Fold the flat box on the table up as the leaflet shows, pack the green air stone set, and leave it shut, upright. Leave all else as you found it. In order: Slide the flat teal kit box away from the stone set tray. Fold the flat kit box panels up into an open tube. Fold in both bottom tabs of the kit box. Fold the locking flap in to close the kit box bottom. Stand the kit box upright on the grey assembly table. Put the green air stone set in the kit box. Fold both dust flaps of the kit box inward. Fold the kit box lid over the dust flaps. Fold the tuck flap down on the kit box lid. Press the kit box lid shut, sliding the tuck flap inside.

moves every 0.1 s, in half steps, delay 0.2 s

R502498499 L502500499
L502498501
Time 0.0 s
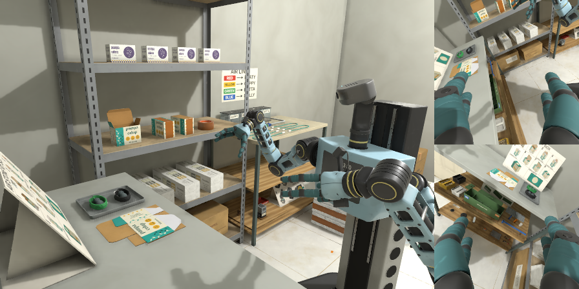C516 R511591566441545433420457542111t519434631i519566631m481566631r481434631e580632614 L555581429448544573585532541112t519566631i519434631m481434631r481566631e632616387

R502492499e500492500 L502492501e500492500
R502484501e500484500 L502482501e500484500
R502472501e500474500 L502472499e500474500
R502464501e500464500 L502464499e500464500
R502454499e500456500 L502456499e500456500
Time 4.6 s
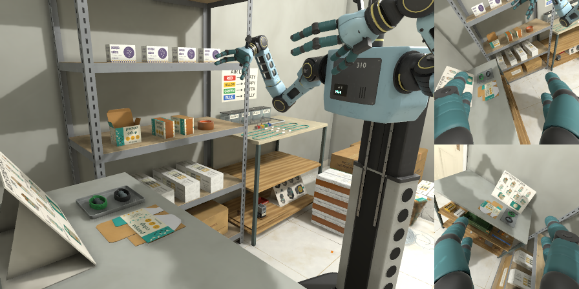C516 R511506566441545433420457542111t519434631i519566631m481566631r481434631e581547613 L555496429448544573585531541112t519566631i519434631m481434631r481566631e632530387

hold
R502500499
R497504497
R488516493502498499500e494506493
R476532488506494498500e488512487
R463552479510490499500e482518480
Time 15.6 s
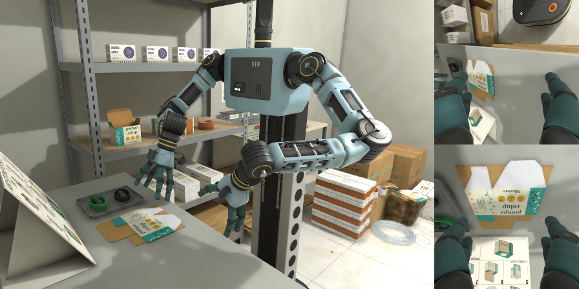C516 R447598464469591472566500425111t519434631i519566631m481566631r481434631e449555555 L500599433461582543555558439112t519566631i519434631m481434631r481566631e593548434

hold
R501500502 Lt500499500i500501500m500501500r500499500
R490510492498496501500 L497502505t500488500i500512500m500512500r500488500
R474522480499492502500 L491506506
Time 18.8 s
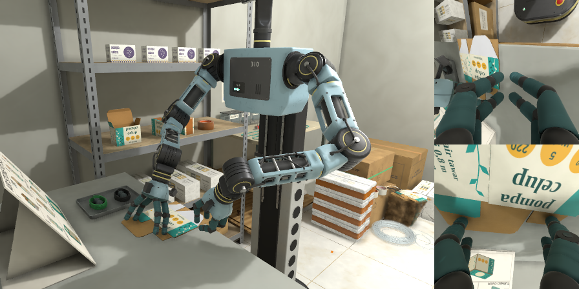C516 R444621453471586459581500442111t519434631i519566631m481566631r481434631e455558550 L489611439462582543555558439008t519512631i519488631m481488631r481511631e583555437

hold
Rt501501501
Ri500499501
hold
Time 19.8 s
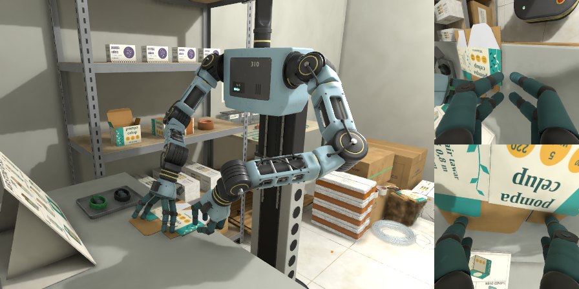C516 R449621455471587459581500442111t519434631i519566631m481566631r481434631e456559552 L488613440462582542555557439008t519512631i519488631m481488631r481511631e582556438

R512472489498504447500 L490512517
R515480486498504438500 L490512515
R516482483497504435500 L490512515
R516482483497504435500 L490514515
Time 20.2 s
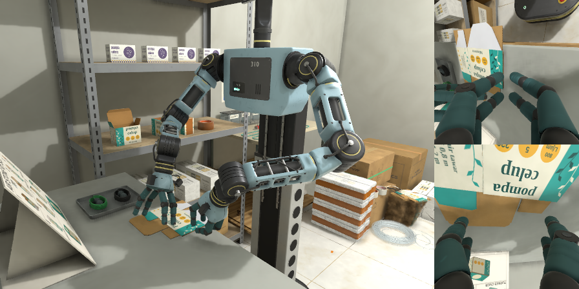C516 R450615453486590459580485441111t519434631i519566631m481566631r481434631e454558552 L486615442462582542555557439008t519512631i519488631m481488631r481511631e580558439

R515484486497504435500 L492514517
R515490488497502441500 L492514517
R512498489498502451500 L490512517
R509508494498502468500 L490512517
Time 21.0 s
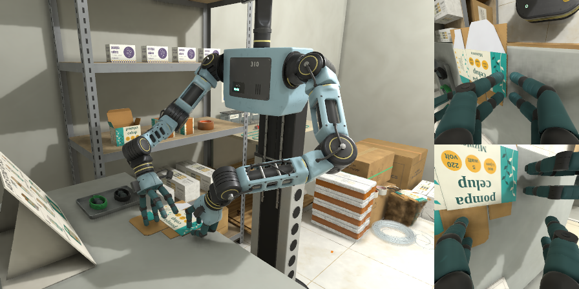C516 R455613449537583458556444439111t518434631i519566631m481566631r481434631e455556545 L483620447462582542555557439008t519512631i519488631m481488631r481511631e577560442

hold
Rt500499499
L498500501
hold
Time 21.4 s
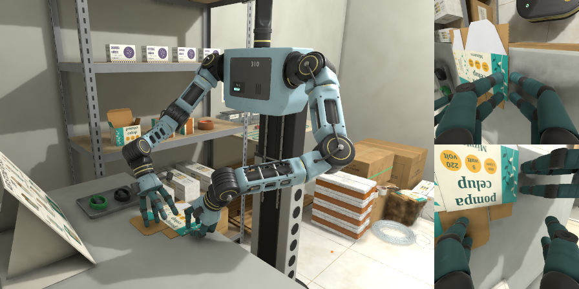C516 R455614449538582458555443439111t518435632i519566631m481566631r481434631e456556545 L482621448462582542555557439008t519512631i519488631m481488631r481511631e576560442

Rt500498499
L497500505
Rr500499500 L492504510
Rt501498500 L490506515
L490504515
Rt501498500 L491502513
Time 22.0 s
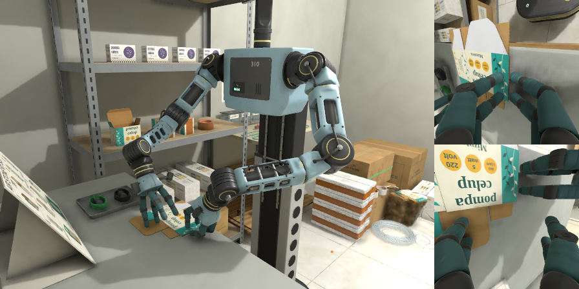C516 R455614449537582458555443439111t518435631i519566631m481566631r481435631e456556545 L481621449462582542555557439008t519512631i519488631m481488631r481511631e576561443

Rr500498499 L492500510
Rt500497499 L494498508
L496494507
Rr500500499 L496490507
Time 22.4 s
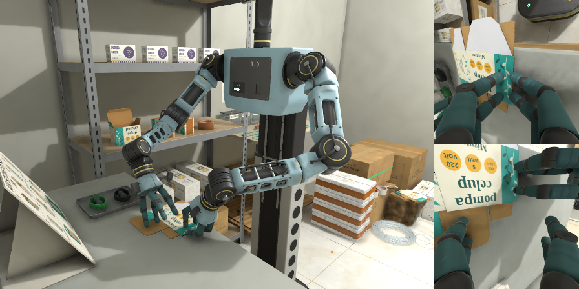C516 R455614449538582458555443439111t519434632i519566631m481566631r481434631e456556545 L480622451462582542555557439008t519512631i519488631m481488631r481512631e574561443

Rr500501500 L497488505
L497486505t500499500
Rt500498499 L497484503
L497482505r500498499
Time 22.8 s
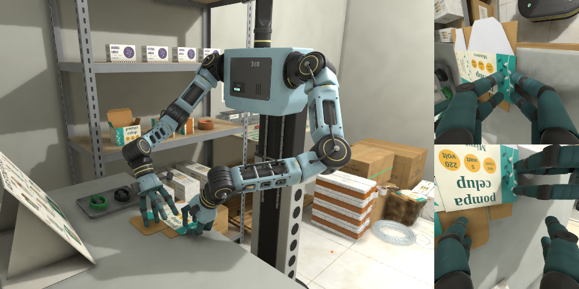C516 R455614449538583458555444439111t519434631i519566631m481566631r481433631e456555545 L479621451462582542555557439009t519513631i519488631m481488631r481513632e574561443

L495478505t500498499
Rt501499499 L494476508
L492474510t500498499r500498499
Rt501499499 L491470513
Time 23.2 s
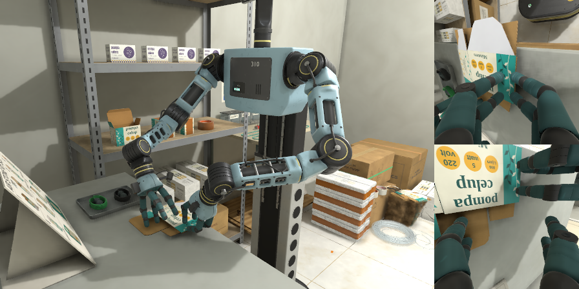C516 R455614449538583458555444439111t518433631i519566631m481566631r481434631e456555545 L479619451462582542555557439009t519513632i519488631m481488631r481513632e574561443

L488470516
L484468519
L481468522
L478468526t500499500
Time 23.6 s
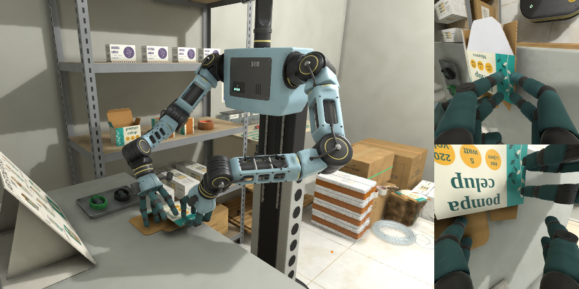C516 R455614449538583458555444439111t519433630i519566631m481566631r481434631e456555545 L478614453462582542555557439008t519512631i519488631m481488631r481512631e574560442

L473470530r500499500
L470474535
Rt500500501 L468480537t500500501
Rt500501501 L468486537t500501501
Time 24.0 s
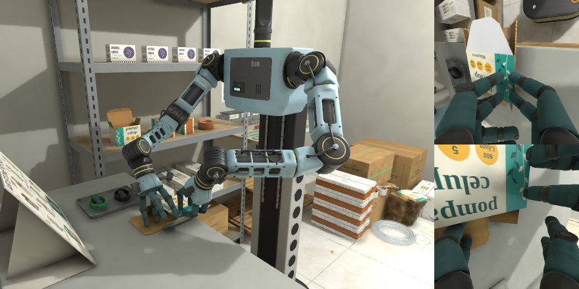C516 R455614449538583458556444439111t519433630i519566631m481566631r481434631e456555545 L475609456462582542555557439006t519511630i519488631m481488631r481511630e572560442

L472492534t500502501r500502501
L478496526t500504501
L486498518t500504502r500503502
Lt499505502r500504502
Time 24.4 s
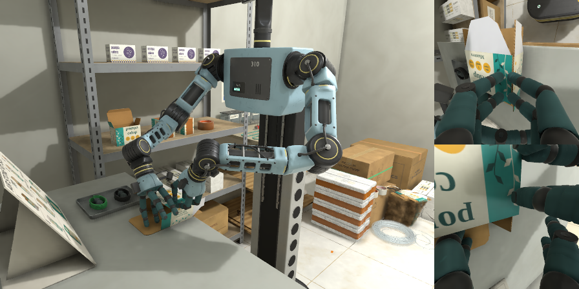C516 R455614449538583458556444439111t519433631i519566631m481566631r481434631e456555545 L471606461462582542555557439004t519509630i519488631m481488631r481509630e567560443

hold
Lt499505501r500504501
hold
Lt500505501r500504501
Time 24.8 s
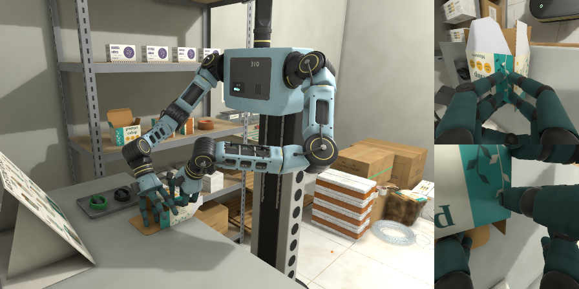C516 R455614449538583458555444439111t519434631i519566631m481566631r481434631e456555545 L468605464462582542555557439006t518511631i519488631m481488631r481511631e566561443

Lt500505502r500504502
R501502502t500506500i500494500m500494500r500507501 L502504499r500504502
R493480506t500512500i500488500m500488500r500513501 Lt501505502
R483452513t500512500r500512500
R467410525499502504500t500511499i500490499m500489499r500510499
R456386538499506511500t500511499i500490499m500489499r500510499 Lt500506502r500505502
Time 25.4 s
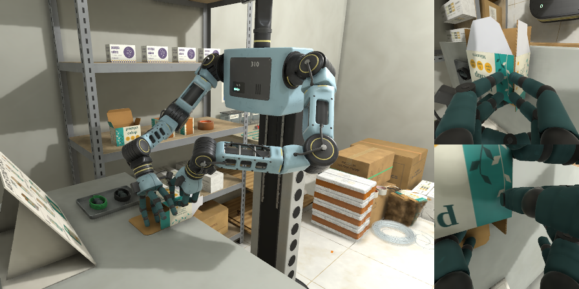C516 R455613449538582458555443439100t519442631i519559632m481558632r481442632e456556545 L468605463461582542555557439007t518511631i519488631m481488631r481511631e566561443

R454392547499516527500t500510500i500489500m500489500r500510500e450484569 L501506504r500505501
R457416550498526540500i500496500m500495500r500505500
R466444550497534550500i500495500m500496500r500505500
R471460547497538552500t500503500i500496500m500496500r500504500
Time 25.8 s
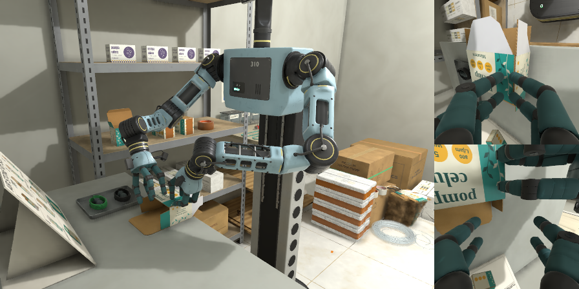C516 R448598454531584456556446437078t519454631i519549631m481547631r481452631e449554553 L468605463461582542555557439007t519512631i519488631m481488631r481511631e566561443

R472468544496540555500t500508500i500488500m500487500r500512500
R474472544496540555500t500503500i500497500m500496500r500504500 Lr500505502
R477474545494540557500t500498500i500501500m500502500r500499500
R480478549494538557500r500495500 L502508501
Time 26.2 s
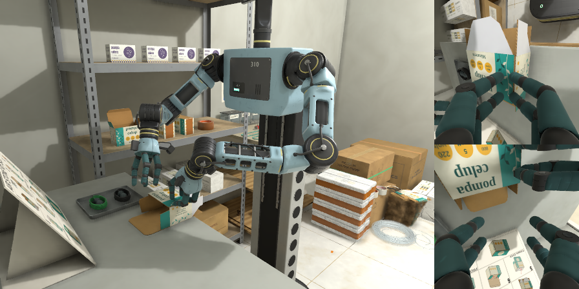C516 R441590462492587452555463425063t519461631i519540631m481539631r481461631e445553564 L468605463462582542555557439007t519511631i519488631m481488631r481512631e566561443

R492486558490536558500m500504500 Lt500507502
R510494570485532560500
R541512586478524557500
R568528602472516557500 Lr500506502
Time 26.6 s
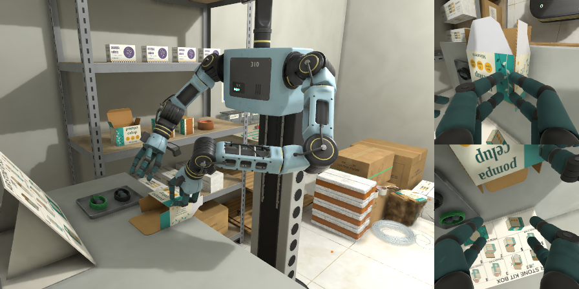C516 R437586469460579453549476416069t519457631i519543631m481542631r481458631e446555569 L468605463461582542555557439007t519511631i519488631m481488631r481512631e566561443

R591542611466506552500 L501508502
R605548615463500549500
R611552618463496547500e553516583
R615558615465494546500e556516564 Lt500508502
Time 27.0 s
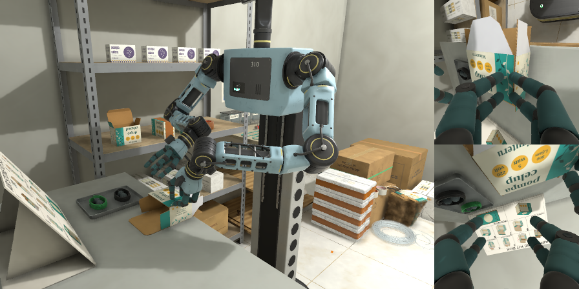C516 R445589484433555450547479414069t519457631i519543631m481543631r481457631e451559582 L468605463461582542555557439007t519511631i519488631m481488631r481512631e566561443

R612572603470494549500e563526535
R605590584478496551500e575542503 L502510501
R584616544493498552500 Lr500506502
R559632505508504547500
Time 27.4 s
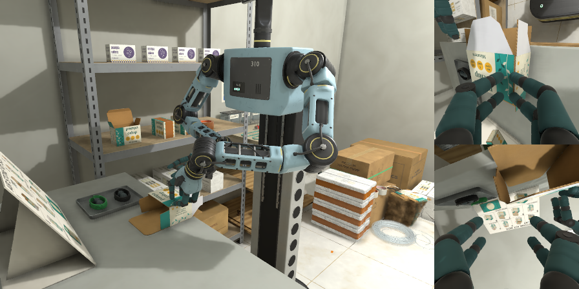C516 R464600505423521440556476420069t519457631i519543631m481543631r481457631e460562594 L468605464461582542555557439007t519512631i519488631m481488631r481512631e566561443

R534624481516506539500
R520600474518508528500 Lr500507502
R508562483
R504532493510504506500 Lt500509503r500507503
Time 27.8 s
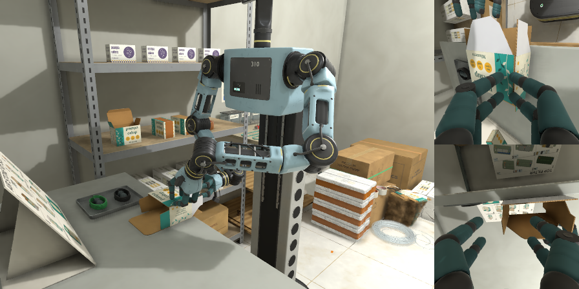C516 R473617507419502441559491420069t519457631i519543631m481543631r481457631e475572585 L468605464461582542555557439007t519511631i519488631m481488631r481511631e566561443

R500512500
hold
hold
Lr500508503
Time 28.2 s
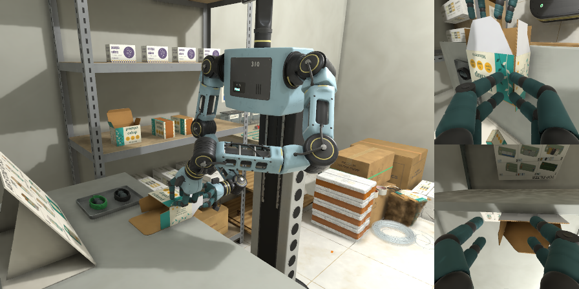C516 R474625505418499443557500418069t519457631i519543631m481543631r481457631e482574579 L468605463461582542555557439007t519512631i519488631m481488631r481512631e566561443

hold
R500500500
R499502498
hold
Lt501509503
hold
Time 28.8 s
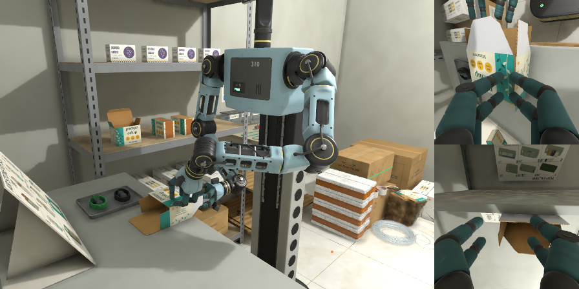C516 R474625505418500443557500418069t519457631i519543631m481543631r481457631e482574579 L468605463461582542555557439007t519512631i519488631m481488631r481512631e566561443

hold
R489500490
R478500481498498501500 Lt500509503r500508502
R470500473
R471496475
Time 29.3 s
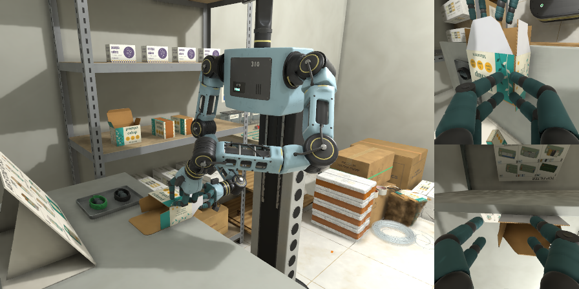C516 R473625504418500443557500418069t519457631i519543631m481543631r481457631e482574579 L468605463461582542555557439008t519512631i519488631m481488631r481512631e566561443

R478482479
R484468488
R487458491
R487456491
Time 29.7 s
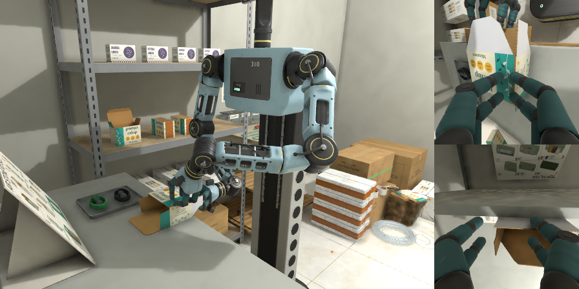C516 R469624500418499443557500418069t519457631i519543631m481543631r481457631e480574577 L468605463461582542555557439007t519512631i519488631m481488631r481512631e566561443

R486462487500500500500
R483470484 Lt499510503r500508502
R481482484e481494492
R481492484
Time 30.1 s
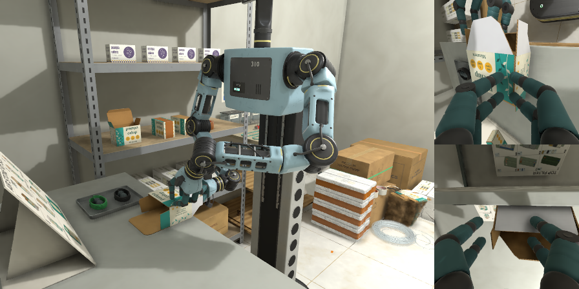C516 R467618498418500443557500418069t519457631i519543631m481543631r481457631e476573579 L468605463461582542555557439007t519512631i519488631m481488631r481512631e566561443

R484500486
R486506487 L501508502498500499500
R487508489 L494492510491500490500
R487508491 L485476521481500482500
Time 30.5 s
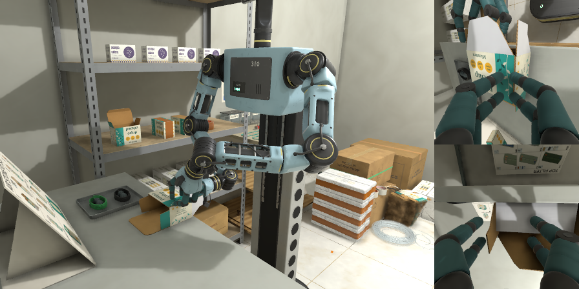C516 R464616495418500442558500418069t519457631i519543631m481543631r481457631e473572578 L468605464462582543555557439008t518512631i519488631m481488631r481512631e566561443

R492504492 L476476533470500473500
L469484541462498466500t500504501r500499500
L466492544457498464500t501495498r500495499
L467498546455498462500t501492497r500494498
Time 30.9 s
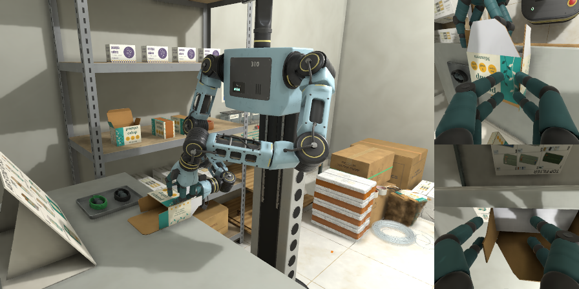C516 R462617493418500443557500418069t519457631i519543631m481543631r481457631e473572577 L466602466471590534560545433017t518521634i519488631m481488631r481519633e560559443

L466500544455498462500t500492498r500495499
R501500502 L467500542457498464500r500497499
L477498531468498473500
hold
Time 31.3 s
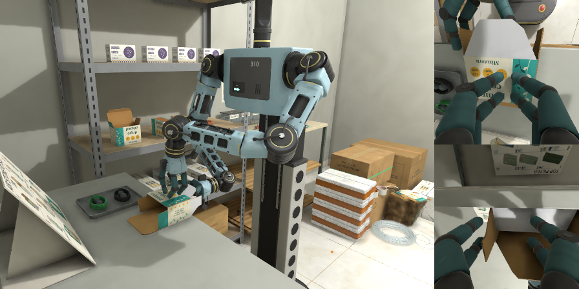C516 R462617493418500443557500418069t519457631i519543631m481543631r481457631e473572576 L460603473491599510567513427009t519513631i519488631m481488631r481513631e542555448

hold
hold
hold
L502500499
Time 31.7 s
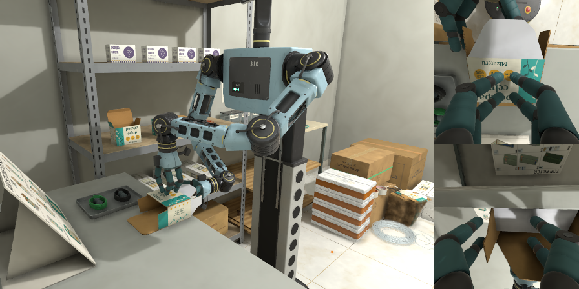C516 R462617493418500443557500418069t519457631i519543631m481543631r481457631e473572577 L458603476501600499568499427008t518512631i519488631m481488631r481512631e531551454

hold
hold
R502498501 L502500499
hold
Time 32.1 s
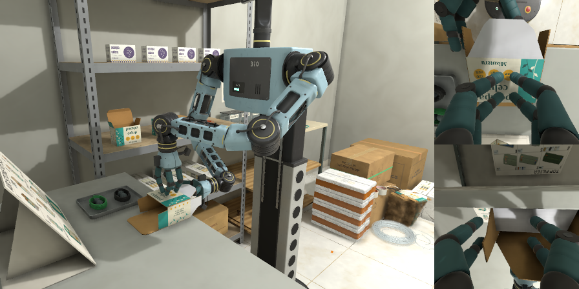C516 R462617493418500443557500418069t519457631i519543631m481543631r481457631e473572577 L458603476500600499568499427008t518512631i519488631m481488631r481512631e531551454

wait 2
Lt500504501i500495501m500496501r500504501
Lt500525505i500475505m500475505r500525505
Lt500553499i500444499m500444499r500556499
Lt500566488i500430486m500429486r500572485
Lt500556479i500439477m500438477r500561477
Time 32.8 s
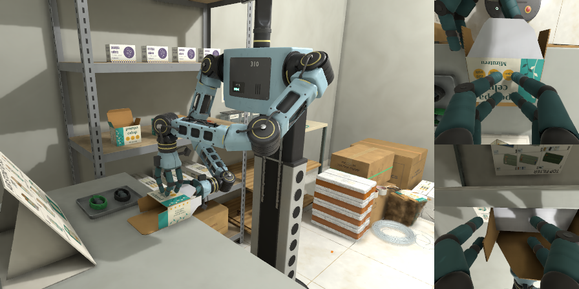C516 R462617493418500443557500418069t519457631i519543631m481543631r481457631e473572577 L458603475500600499568499427012t518514632i519486631m481486632r481514632e531551454

Lt500535480i500462479
L502500501r500516487
Lr500506494
hold
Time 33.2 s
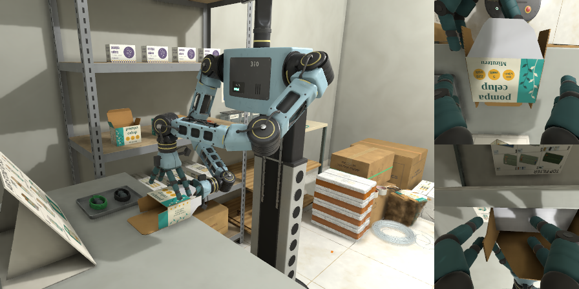C516 R462617493418500443557500418069t519457631i519543631m481543631r481457631e473572577 L458603475500600499568499427112t518589618i519412619m481412619r481588619e531551454

L502508499t500489507i500511507m500511507r500490507
L500526500501502502500t500495505i500509507m500508507r500492507
L498542501501504502500t500497502i500504502m500504502r500496502
L496552501t500498500i500503501m500502500r500500499
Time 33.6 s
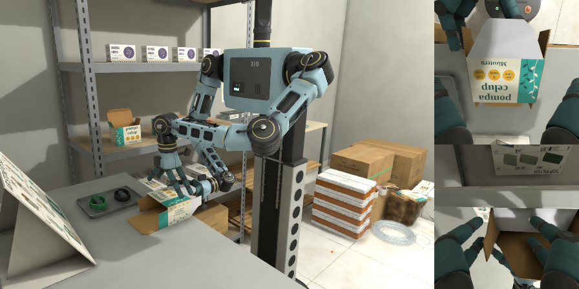C516 R462617493418500443557500418069t519457631i519543631m481543631r481457631e473572577 L458603476500600499568499427112t518592615i519407614m481407615r481593615e531551454

L496544501500504500500t500494502i500503501m500501499
L499528502t500497501i500504502m500504502r500497501
Lt500497502i500505503m500505503r500495503
L502502501501500502500t500487507i500523511m500522511r500478512
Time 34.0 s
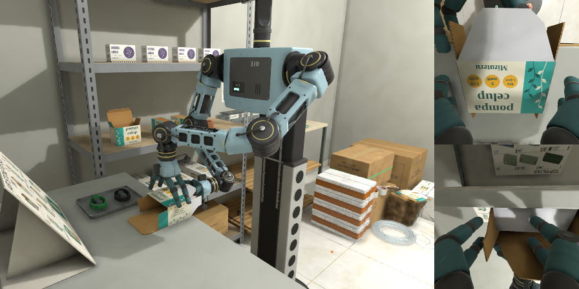C516 R462617493418500443557500418069t519457631i519543631m481543631r481457631e473572577 L457610475500600500567500425112t518586619i519414619m481414619r481588618e531552456

Lt500499500i500500501m500501500r500498501
Li500496498
Lt500507496i500490494m500491494
Lt500503498i500495496m500495497
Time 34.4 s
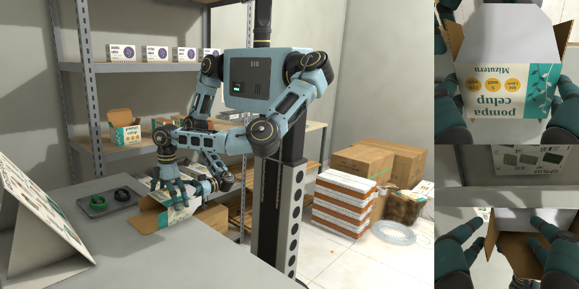C516 R462617494418500443557500418069t519457631i519543631m481543631r481457631e473572577 L457612476500600500566500425112t518577624i519425625m481425625r481577624e531553456

Lt500487508i500509505m500512508r500489507
Lt500487508i500511507r500488508
Lt500488508i500511507m500512508
Lt500501500m500501501r500499501
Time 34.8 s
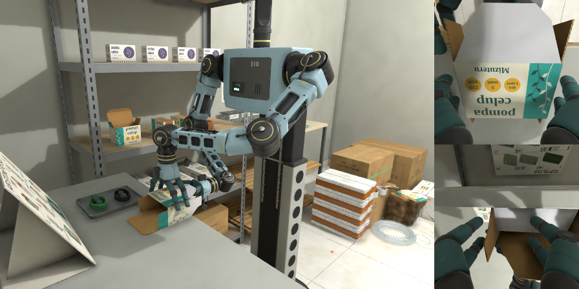C516 R462617493418500443557500418069t519457631i519543631m481543631r481457631e473572577 L457612476500600500566500425112t518581622i519418621m481419622r481581622e532553456

Lt500496502i500507503m500509504r500493503
Lt500490503i500514505m500517506r500485505
Lt500485506i500519507m500523508r500478508
Lt500486505
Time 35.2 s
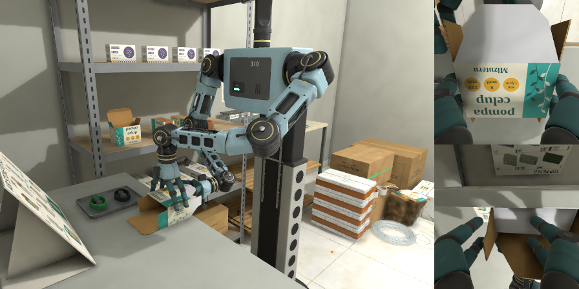C516 R462617494418500443557500418069t519457631i519543631m481543631r481457631e473572577 L457612476500600500566500425112t518576626i519424625m481423625r481576626e531553456

hold
Lr500480507
R503500497500502500500 Li500519507
R507500488500504500500
R513500478500506500500
R521498470
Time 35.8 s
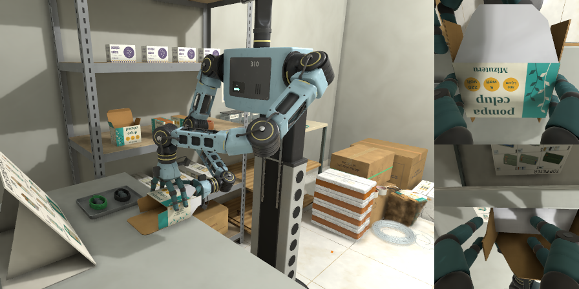C516 R462617493418500443557500418069t519457631i519543631m481543631r481457631e473572576 L457612476499600500566500425112t518573626i519425625m481425626r481574626e532553456

R526498466
R530500465
R520502466500496500500
R504502468500488500500
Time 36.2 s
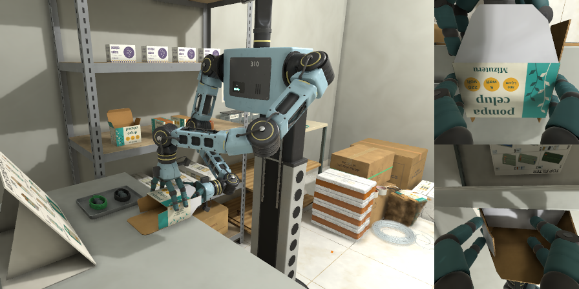C516 R465617489417500445555500417070t519457631i519543631m481543631r481457631e477573572 L457612476499600500566500425112t518573626i519425625m481425626r481574626e532553456

R488502470500480500500
R479502475502476499500
R481502484502480499500 L501502502
R490500492502486499500
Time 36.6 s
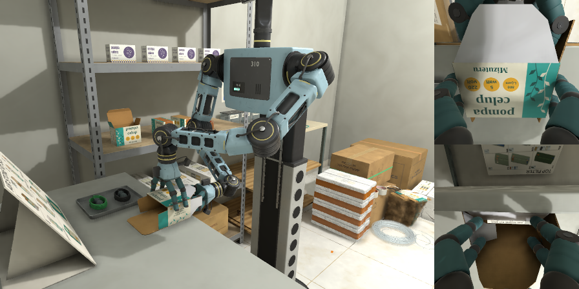C516 R466617483420499440560500420070t519457631i519543631m481543631r481457631e478573569 L457612476499600500566500425112t518573626i519425625m481425626r481574626e532553456

R513498511
R540496535
R566496555
R586492566
